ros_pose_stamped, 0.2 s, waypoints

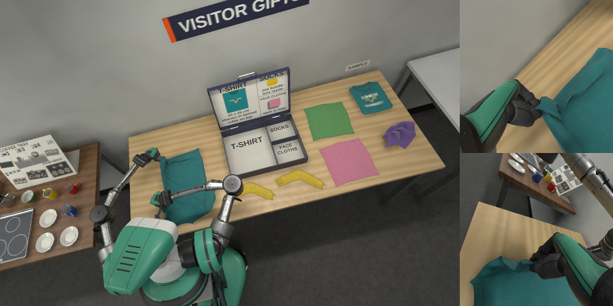R 396 52 902, 0 0 -100, 51 86 0, 0, tips 13 37 125, 22 49 125, 4 51 126, -12 48 122, -28 49 109. L 719 57 873, 0 -1 -100, -98 20 0, 0, tips 14 -40 124, 21 -52 126, 4 -44 124, -13 -47 121, -27 -49 109. Base. Camera -146 -447 2270, 48 4 -87, -21 -97 -16
right_pose: {position: {x: 0.3956, y: 0.0523, z: 0.9022}, orientation: {x: -0.265, y: -0.964, z: -0.002, w: 0.000}}
right_gripper: {position: 0.0000}
right_thumb: {thumb_x: 0.0132, thumb_y: 0.0370, thumb_z: 0.1253}
right_index: {index_x: 0.0217, index_y: 0.0490, index_z: 0.1252}
right_middle: {middle_x: 0.0036, middle_y: 0.0507, middle_z: 0.1256}
right_ring: {ring_x: -0.0122, ring_y: 0.0475, ring_z: 0.1218}
right_little: {little_x: -0.0280, little_y: 0.0489, little_z: 0.1087}
left_pose: {position: {x: 0.7190, y: 0.0572, z: 0.8727}, orientation: {x: 0.634, y: -0.774, z: 0.004, w: 0.002}}
left_gripper: {position: 0.0000}
left_thumb: {thumb_x: 0.0138, thumb_y: -0.0401, thumb_z: 0.1239}
left_index: {index_x: 0.0210, index_y: -0.0519, index_z: 0.1261}
left_middle: {middle_x: 0.0042, middle_y: -0.0437, middle_z: 0.1238}
left_ring: {ring_x: -0.0125, ring_y: -0.0470, ring_z: 0.1212}
left_little: {little_x: -0.0272, little_y: -0.0490, little_z: 0.1093}
base: {forward: 0.0000, left: 0.0000, turn_left: 0.000}

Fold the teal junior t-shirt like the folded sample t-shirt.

right_pose: {position: {x: 0.3952, y: 0.0339, z: 0.8988}, orientation: {x: -0.265, y: -0.964, z: 0.000, w: 0.001}}
right_thumb: {thumb_x: 0.0195, thumb_y: 0.0732, thumb_z: 0.1080}
right_index: {index_x: 0.0187, index_y: 0.0299, index_z: 0.1165}
right_middle: {middle_x: 0.0047, middle_y: 0.0408, middle_z: 0.1204}
right_ring: {ring_x: -0.0121, ring_y: 0.0470, ring_z: 0.1215}
right_little: {little_x: -0.0279, little_y: 0.0494, little_z: 0.1092}
left_pose: {position: {x: 0.7196, y: 0.0461, z: 0.8712}, orientation: {x: 0.627, y: -0.779, z: 0.005, w: -0.002}}
left_thumb: {thumb_x: 0.0187, thumb_y: -0.0695, thumb_z: 0.1095}
left_index: {index_x: 0.0186, index_y: -0.0321, index_z: 0.1168}
left_middle: {middle_x: 0.0049, middle_y: -0.0382, middle_z: 0.1208}
left_ring: {ring_x: -0.0125, ring_y: -0.0474, ring_z: 0.1212}
left_little: {little_x: -0.0271, little_y: -0.0497, little_z: 0.1093}
base: {forward: 0.0001, left: 0.0000, turn_left: 0.000}
